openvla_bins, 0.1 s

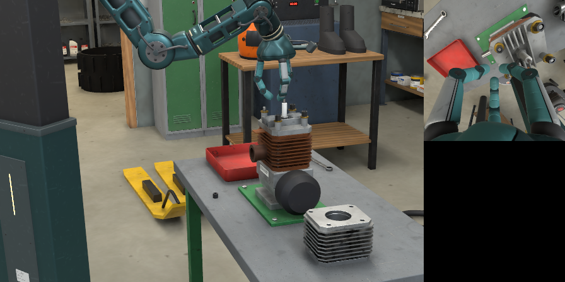R 171 -122 1670, 6 96 27, -68 24 -69, 21, tips 0 -19 152, 17 10 153, -16 9 152. Base. Camera 664, -3 -95 -30

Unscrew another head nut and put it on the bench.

135 133 125 131 128 130 38 128 128 128 128 128 128 128 128 128 128 128 128
